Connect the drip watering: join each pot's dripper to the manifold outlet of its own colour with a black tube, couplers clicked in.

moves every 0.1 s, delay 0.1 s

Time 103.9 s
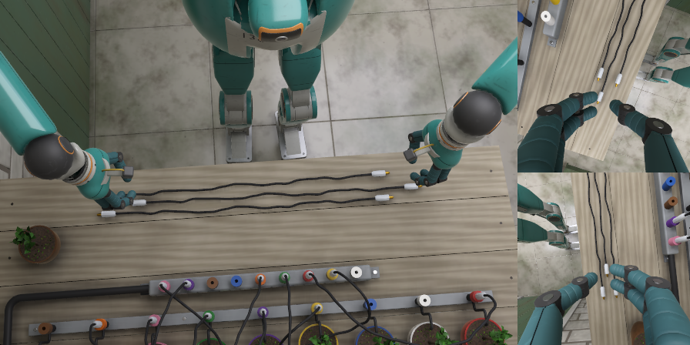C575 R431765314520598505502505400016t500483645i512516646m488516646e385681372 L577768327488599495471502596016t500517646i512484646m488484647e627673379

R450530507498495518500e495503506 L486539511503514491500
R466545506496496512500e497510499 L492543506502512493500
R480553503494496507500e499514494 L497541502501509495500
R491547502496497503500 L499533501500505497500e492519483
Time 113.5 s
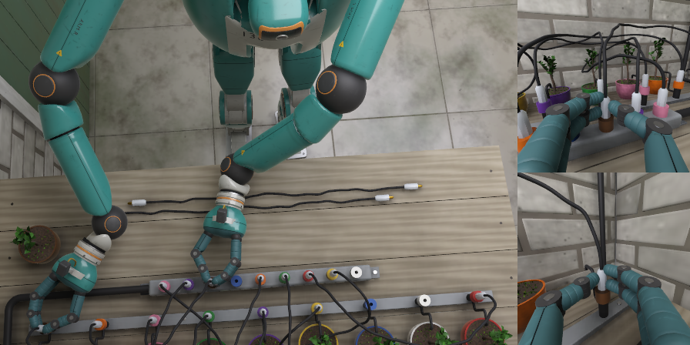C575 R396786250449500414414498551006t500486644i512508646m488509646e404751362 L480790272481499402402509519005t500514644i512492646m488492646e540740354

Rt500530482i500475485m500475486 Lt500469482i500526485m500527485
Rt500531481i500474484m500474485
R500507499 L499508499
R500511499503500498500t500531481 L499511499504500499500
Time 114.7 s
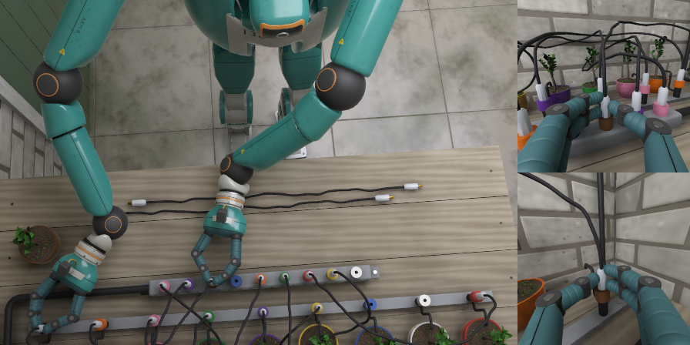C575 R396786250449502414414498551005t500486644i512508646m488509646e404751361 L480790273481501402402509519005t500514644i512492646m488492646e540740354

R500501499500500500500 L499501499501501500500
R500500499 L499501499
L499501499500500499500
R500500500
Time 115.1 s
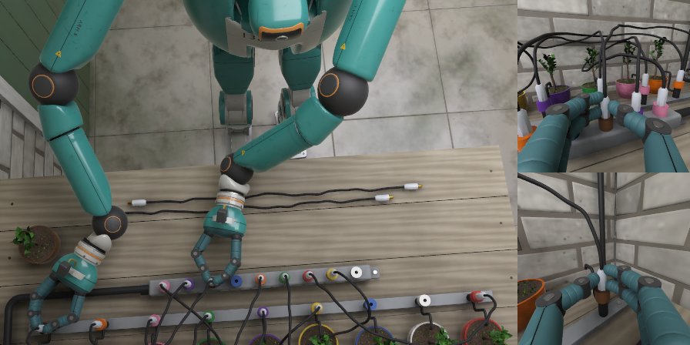C575 R396786249448502414414498552005t500486644i512508646m488509646e403751362 L480790273481501402402509519005t500513644i512492646m488492646e541739352

L499501499
Rt500526485i500478488m500478488
Rt500525487i500479489m500479489
Rt500526486i500478488m500478488 Lt500470482
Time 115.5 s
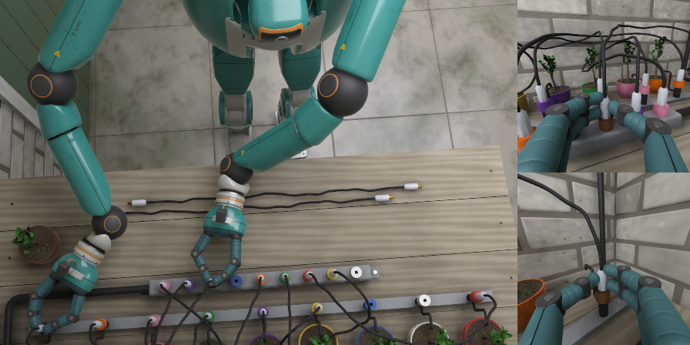C575 R396786249449502414414498551005t500486644i512507646m488509646e402751362 L480790272481501402402510519005t500513644i512492646m488492646e541739353

R500501500t500520491i500485492m500484492 Lt500477488i500519490m500520490
R500502500t500507498i500498498m500497498 L499502499t500491497i500504497m500505497
Rt500498501i500507500m500506500 L500503500t500502502i500494500m500494500
R501502502t500497501i500508500m500507500 L500502502t500504502i500492500m500493500
R502503506500500501500t500496501i500508500m500506500 L502501508t500504502i500493500m500493500
R505506511t500497501i500504500e495500504 L503500516501500501500t500503501i500496500m500496500
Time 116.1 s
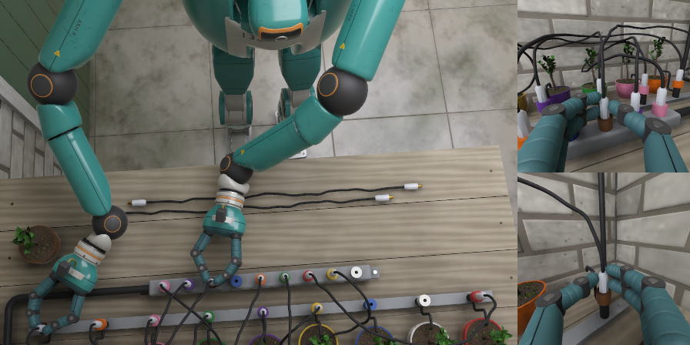C575 R396785250449501414414498551013t500484645i512514646m488515646e402750363 L480789273481500402402510519013t500516645i512486646m488486646e542738352

R510502517501501502500t500499500m500501500 L505495527503503501500t500501500i500499500m500499500
R513498522501502503500m500499500 L508487536505506501500
R514497523503505507500t500501500 L508482536506507501500e524467483
R512496518507509515500 L506480526506508501500e521467487
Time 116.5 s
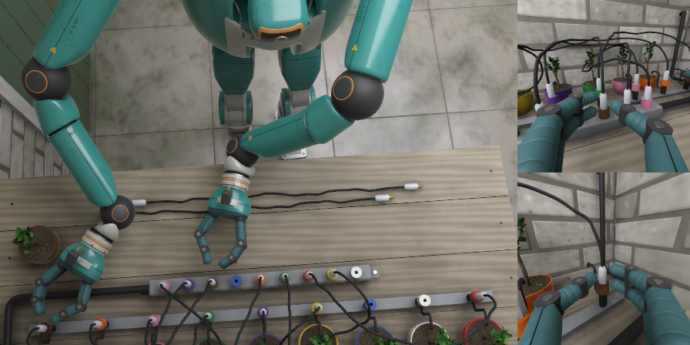C575 R400784258446500416416494553017t500482645i512516646m488517646e399750365 L482785286475506403403507525017t500518646i512484646m488484646e551727346

R510495513510512522500e514509494 L505480516506509501500
R508493510511511525500e515509495 L505479511507510501500
R506494510513508526500e508504495 L508480509507511500500
R505489509514504527500e498495497 L511478509507511500500
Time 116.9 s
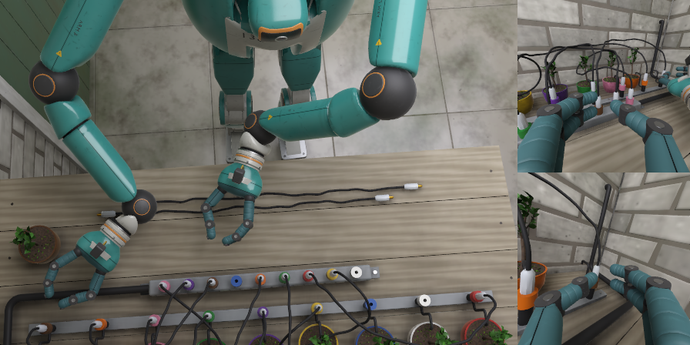C575 R404781264435492424433459562016t500483645i512516646m488516646e403753363 L484776293462515409408503539017t500518646i512484646m488484646e561712342

R505490510515499526500e490490500 L515482509508511500500
R504485509514495526500e482483504 L519481508508511500500
R503486510514492525500e477479508 L523485508509511500500
R503486510514487522500e471472512 L527490508510511499500
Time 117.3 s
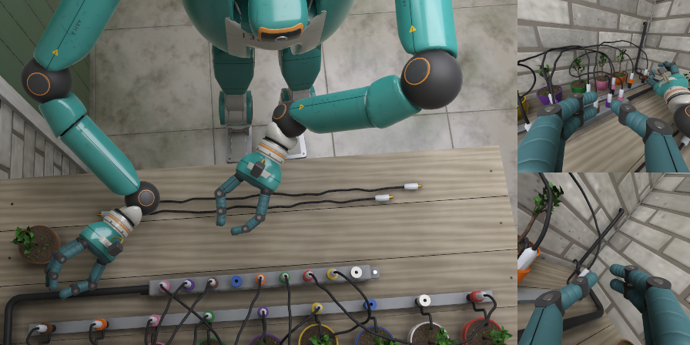C575 R407775268443484420455424547016t500483645i512516646m488516646e396746365 L491767298447525419416497554017t500518646i512484646m488484646e577697342

R503484510514482518500 L529491508509510498500
R503485512514478514500 L530493508509510498500
R503487514514476509500 L530495508509510498500
R504488514516475506500 L529497507508509499500
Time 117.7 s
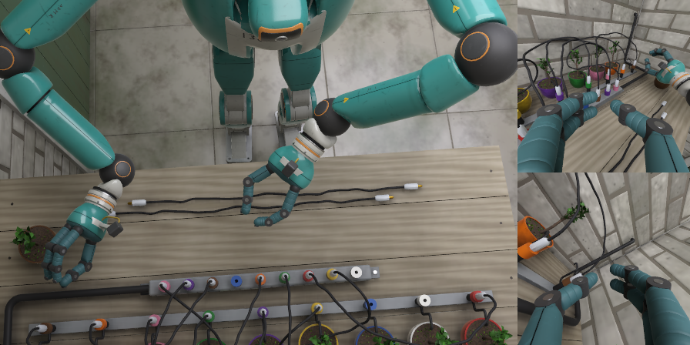C575 R409768272472491404467407518016t500483645i512516646m488516646e381728374 L504764301436537432425491566017t500518646i512484646m488484646e595687349

R505489514518475504500 L529497506507508498500
R506491515519476501500 L529498506506508497500
R506492515520478500500e490452524 L528498506506508496500
R506494515522479500500 L528499506506507496500
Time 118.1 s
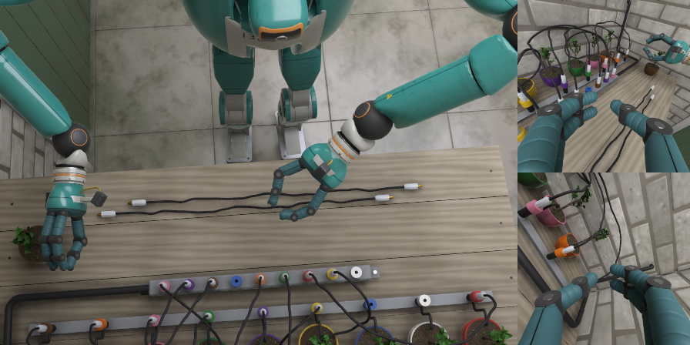C575 R412764279508517402472406481016t500483645i512516646m488516646e373705386 L517762305430545445434486573017t500518646i512484646m488484646e610684357

R507495514523480500500 L527499506505507496500
R507496513524480500500 L526500506504507495500
R507496513524480499500 L526499505503506494500
R508498514525482499500 L527499505503506494500
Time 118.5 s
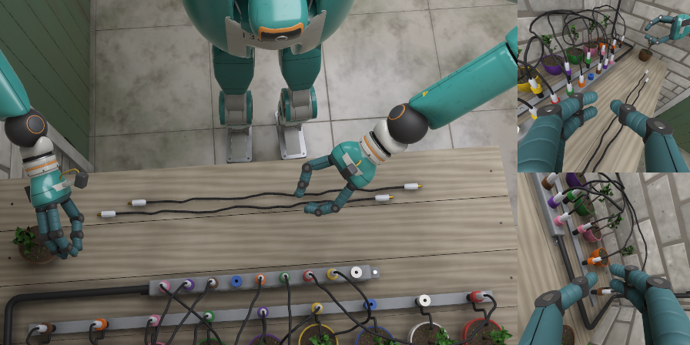C575 R416762285536549420484419443016t500483645i512516646m488516646e373694392 L528762308428554456441485579017t500518646i512484646m488484646e622685366

R509499516527484501500 L529500507504507493500
R510498517528485503500 L532500507503508491500
R511500518528487506500 L534500508502509490500
R513501520528490509500 L537501509502510488500
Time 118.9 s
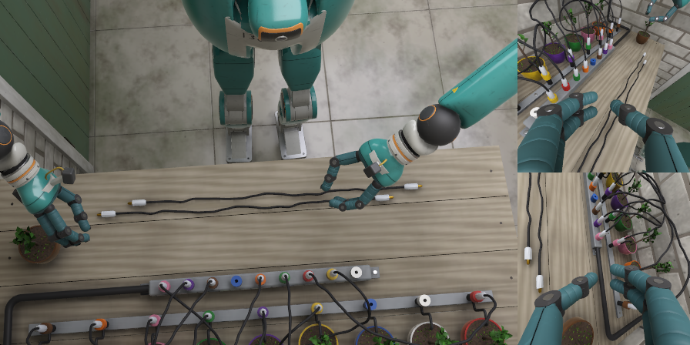C575 R420761293549575456502448415016t500483645i512516646m488516646e375692386 L542762311431564466448488585017t500518646i512484646m488484646e631687376

R515503522527493512500 L541501510503511486500
R517506525526496516500 L546502511503512483500e506488515
R517511526522499519500 L550504512502513480500e503485513
R516519526516502520500 L554506513503513476500
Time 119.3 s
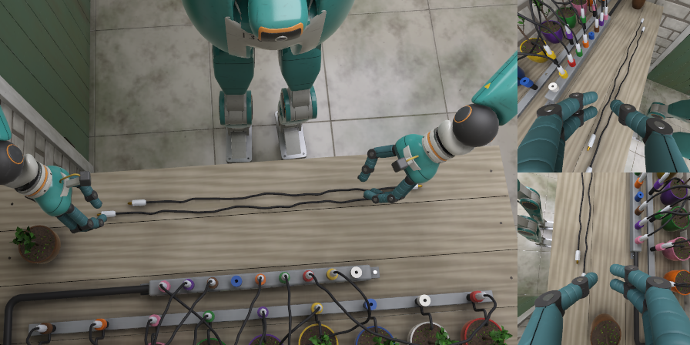C575 R427764304534594493517487402016t500483645i512516646m488516646e381692374 L561763316443579480462496592017t500518646i512484646m488484646e635683383

R513526522509505519500 L554512514504512473500
R510533515503506517500 L550522513505511471500
R506536508499506513500 L540532510505511472500e488495483
R503540505497505509500 L527546506505513474500e480501468
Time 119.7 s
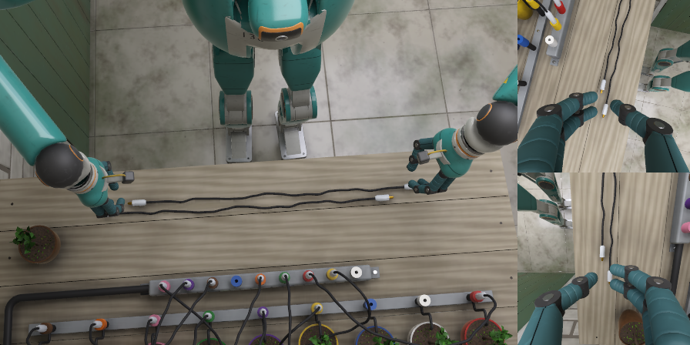C575 R431776312507600502511502401016t500483645i512516646m488516646e385695367 L585770322476597493480502598017t500518646i512484646m488484646e633680382

R501538503497503505500 L515552503504511479500e477510463
R501529501498502502500 L506544501502506489500e484514473
R500517499 L501528500500502497500
R500509501 L500515502
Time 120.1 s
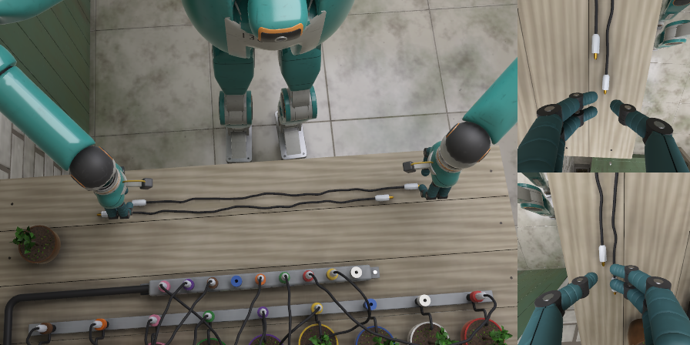C575 R432790313500600499506499400016t500483645i512516646m488516646e386699364 L591788323499600499493501600017t500518646i512484646m488484646e626683372

hold
hold
hold
R511508502501499500500 L489509499501500499500
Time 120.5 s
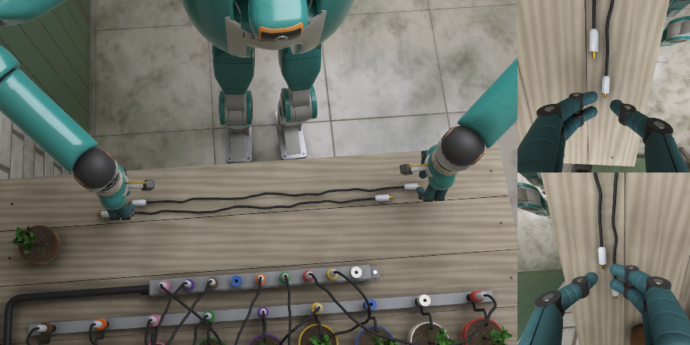C575 R431792313500600499506499400016t500483645i512516646m488516646e386700364 L591792324500600499493501600017t500518646i512484646m488484646e626685370

R521516504 L480516498
R516517503 L485517498
R505513501 L495513499
R500510500 L499510501
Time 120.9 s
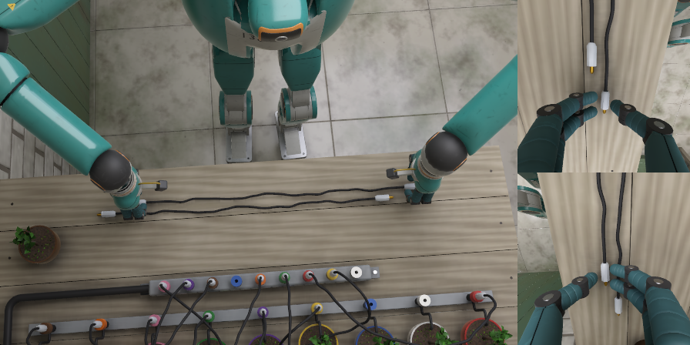C575 R437797314500600500507500400016t500483645i512516646m488516646e389703360 L586798323501600500493500600017t500518646i512484646m488484646e622688365

R500509499 L500508501
R500508498 L500508500
R500507498 L500507500
L500504500
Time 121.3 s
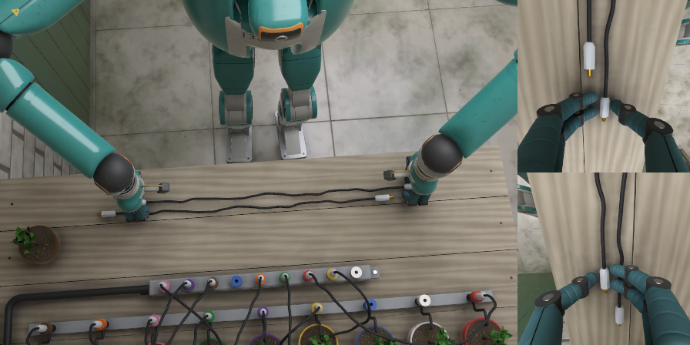C575 R437801314500600499507499400016t500483645i512516646m488515646e390706359 L586802323500600500493500600017t500517645i512484646m488484646e621691364

Ri500500501
Rm500501501
Rm500502501
hold
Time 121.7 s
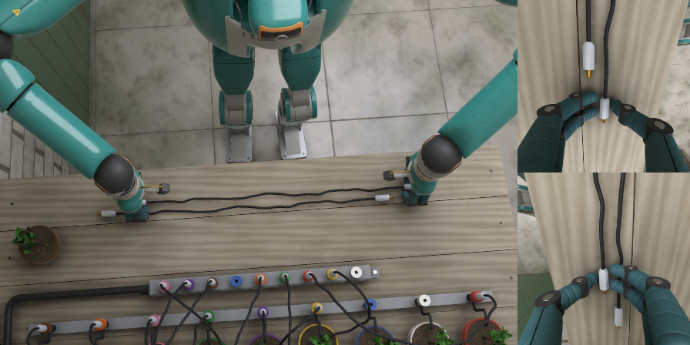C575 R438801314500600499507499400016t500483645i512516646m488515646e390706359 L586802324500600500493500600016t500517645i512484646m488484646e621691364

Rt500504500i500496500m500497500 Lt500497500i500503500m500504500
R500502500i500495500m500496500 L500502499t500496500i500504500m500505500
Rt500505500 L500501499
Rt500505500i500495500m500499500 Lt500496500i500504500m500505500
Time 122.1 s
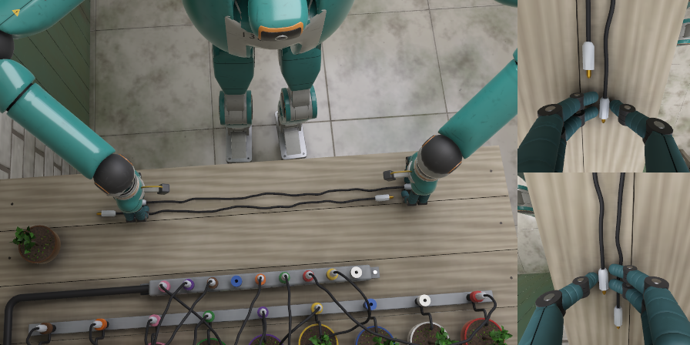C575 R438801314500600499507499400011t500485645i512513647m488513646e390706359 L585802324500600500493500600012t500516645i512486646m488487647e621691364

Rt500501500i500499500 Lt500501500i500504500m500501500
Rt500514494i500490496m500489496 Li500504500
Rt500526485i500479490m500479490 Li500505500m500499500
Rt500535478i500472485m500472485 Lt500493498i500504499m500505498
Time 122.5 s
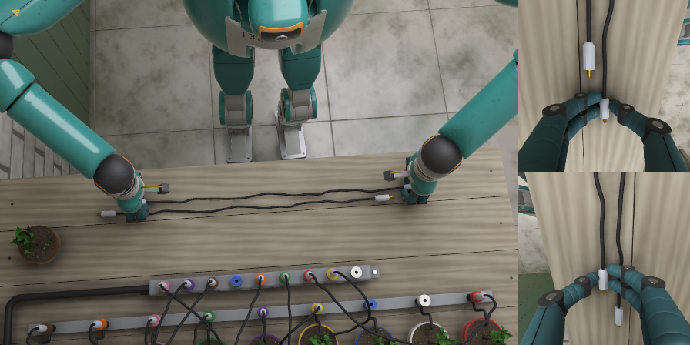C575 R438801314500600500507500400008t500487645i512511646m488512646e390706359 L585802323500600500493500600010t500516645i512490647m488488647e621691364

Rt500533479 Lt500479491i500513494m500516493
R500499500 L500499501t500468482i500521488m500525487
R500487500 L500487500t500467479i500525485m500527485
R501472500t500530481i500475487m500475487 L499471499500499500500t500470481i500524486m500526486
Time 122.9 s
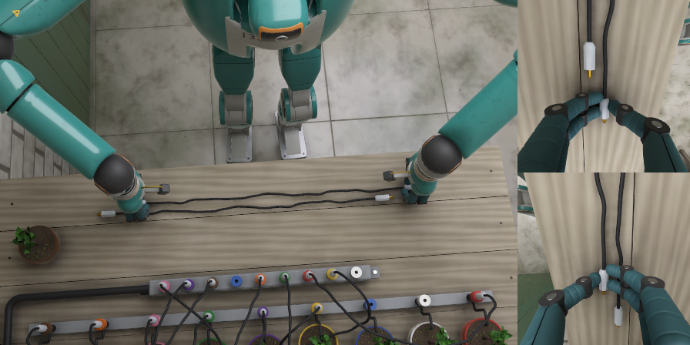C575 R438801314500600500507500400005t500488644i512511646m488511646e390705359 L586801324500600500493500600005t500513644i512491646m488490646e622690364

R502454500501503498500t500525486i500480490m500479490 L498453500500496502500t500475487i500519490m500521490e507473517
R503442501502506496500t500523488i500481491m500481491 L497442500500494505500t500478488i500518491m500520491e511470524
R504437498503509493500t500525486i500480490m500479490 L498437497499490507500t500476487i500519490m500521490e514474529
R506439493504512489500t500528484i500477489m500477489 L500438493498486510500t500473484i500522488m500524488e515480530
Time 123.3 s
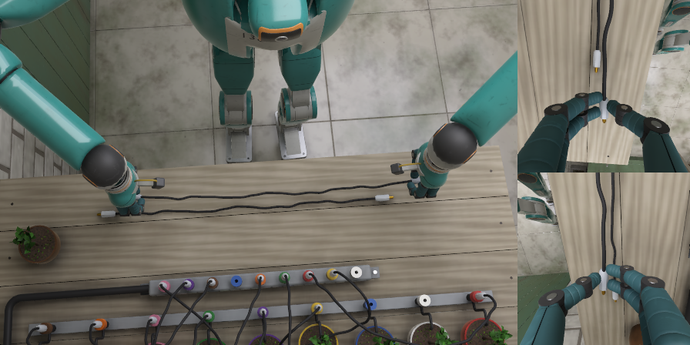C575 R439779314504600501500501400006t500488644i512511646m488511646e386695365 L584779323496600499486501599005t500512644i512491646m488489646e626678375

R509442483503515485500t500531481i500475487m500474487 L501442484496484513500t500470481i500524486m500526486
R512449476502517482500t500532480i500473486m500473486 L502449475496482515500t500469480i500526485m500527485
R516461469500517479500t500530482i500475487m500475487 L503462467495481516500t500471482i500524487m500526487
R519477466499517478500t500524486i500479490m500479490 L502478464494481517500t500476487i500520490m500521490
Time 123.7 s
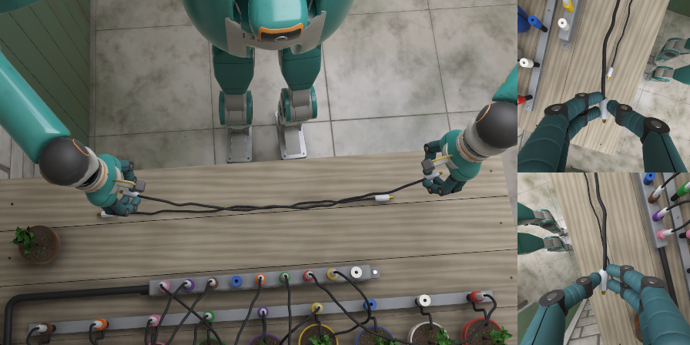C575 R444754305529596500478507403005t500489644i512511646m488511646e386691367 L585754314477597489461501592005t500512644i512491646m488490646e631675384

R522491465498517477500t500526485i500478489m500478489e503509493 L500491463494481517500t500475486i500521489m500522489
R525499466497517476500t500529482i500476487m500475487e501512496 L498498463493482517500t500472483i500523487m500525487
R530502469495516475500t500531479i500473485m500473485 L492501464491484518500t500474486i500521489m500522489
R534504473492515476500 L487502467489486518500t500472483i500523487m500525487
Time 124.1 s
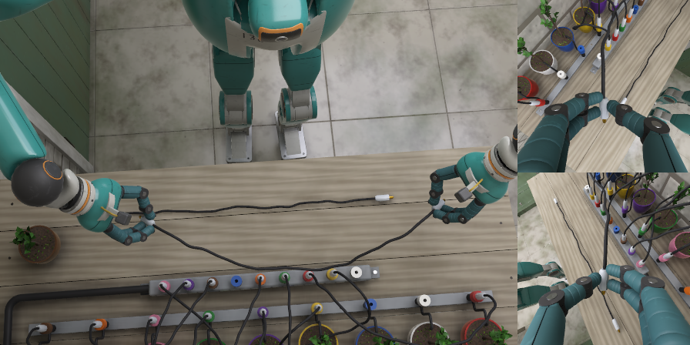C575 R455750290559579486458516411005t500489644i512511646m488511646e386696364 L584750297458586471437496578005t500512644i512491646m488490646e632680382

R538504477489515477500t500531480 L483503470487486517500t500469480i500526485m500527485
R540504482487515478500 L480503474485486516500
R538505489485515480500 L478503481483488515500
R537508495483516482500 L477506486482488514500
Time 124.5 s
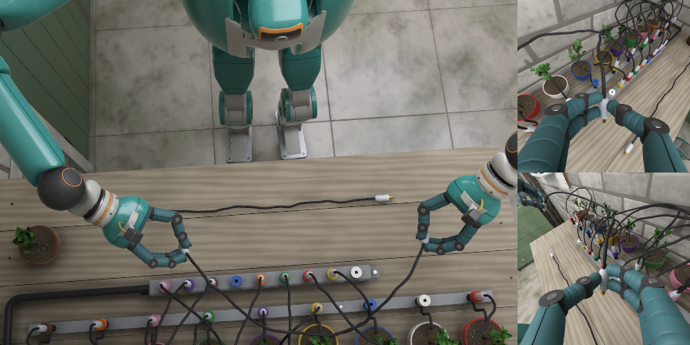C575 R472750279576551459444518419005t500489644i512511646m488511646e386707364 L576750283447565445423492564005t500512644i512491646m488490646e634687380

R533515499482517485500 L478513488481488512500
R529523501483518487500e513523486 L479521488480487510500e494522483
R524529500484520491500e520529481 L481526486481487508500e489531476
R518534498485523496500t500529481i500474486m500474486e527538479 L485531484482486506500e484538472
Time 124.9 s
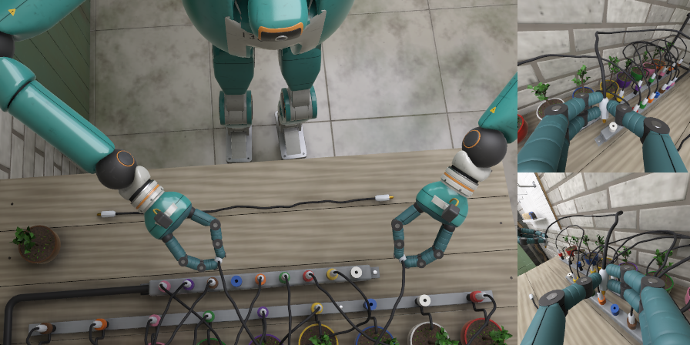C575 R485757278569521431428513432005t500489644i512511646m488511646e391717358 L566757277452537421413494550005t500512644i512491646m488490646e631697373

R512534496486525500500t500526485i500477489m500477489e533544480 L488531483482486504500t500472483i500523487m500525487
R508537496488527503500t500525486i500478489m500478489e539548482 L491533482483485502500t500469480i500525485m500527485
R506536494490528506500t500528483i500475487m500475487 L492532481484485501500
R505535493492527507500t500531480i500473485m500473485 L493533480485485500500t500472483i500523487m500525487
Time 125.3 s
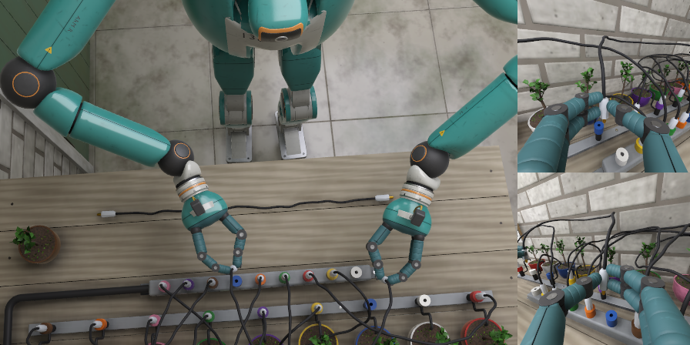C575 R490772276537505407407501463005t500489644i512511647m488511646e408737350 L562771269470513406405500531005t500512644i512491646m488490646e620717361

R503527493495518505500 L496525481490490499500t500469480i500525486m500527485
R501519495498508502500t500528483i500475487m500475487 L497518485
R499508497t500524486i500478489m500478489 L498507491499499500500t500470481m500526486
R500504499t500522488i500480490m500480490 Lt500475486i500520490m500522489
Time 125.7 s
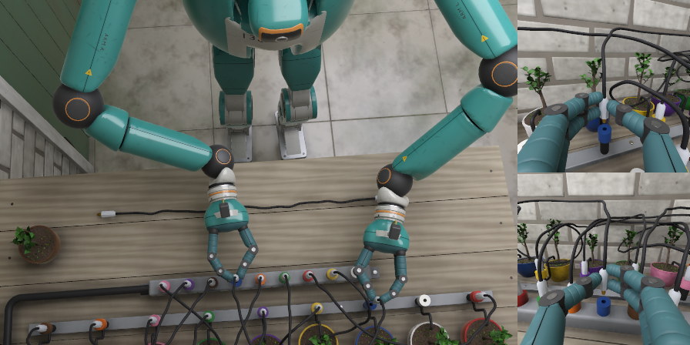C575 R491783273516501401401493484005t500489644i512511647m488511646e418747350 L560780262481501402402504519005t500512644i512491646m488490646e611729357

Rm500480491 Lt500478488i500518491m500520490
hold
hold
hold
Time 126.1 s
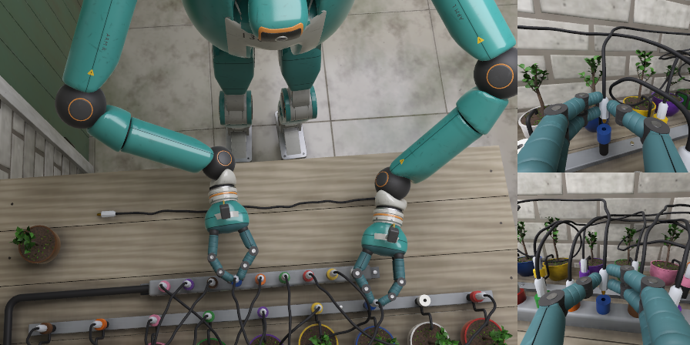C575 R491784273516501401401493484006t500489644i512511647m488512647e418748350 L560780262481501402402504519005t500512644i512491646m488490646e611729357

hold
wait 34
L500501500
R500503499500500501500 L500504500500500498500
R501506499 L499508500499500497500
